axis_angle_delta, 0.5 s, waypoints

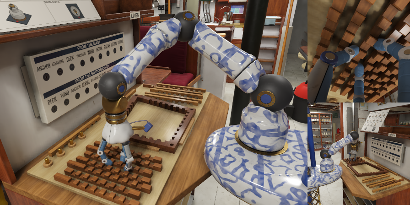R 456 233 34, 0 0 -100, 0 100 0, 36, tips 0 -8 148, 29 19 147, -30 18 147. Base. Camera 143 676 487, 37 -83 -43, -92 -39 -2

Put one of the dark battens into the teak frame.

position: -0.3 -6.5 4.4; rotation: -0.64 -0.55 0.53 0.9; gripper: 2.1; thumb: 0.0 1.0 -0.5; index: 0.0 -0.8 -0.1; middle: 0.0 -0.8 -0.1
base: 0.0 0.0 0.0
